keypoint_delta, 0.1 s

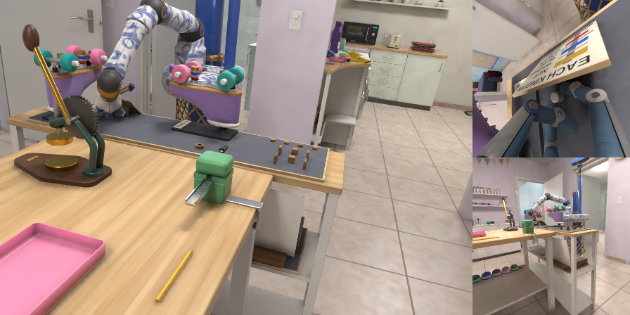R -439 434 1368, -26 62 74, 21 79 -58, 36, tips 0 29 102, 21 12 146, -22 13 146. Base. Camera 1246, 4 39 92, 100 -10 0

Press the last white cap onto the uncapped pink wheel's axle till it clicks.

R500500500502506496499494504t500500500i495497501m504498500 B500500500
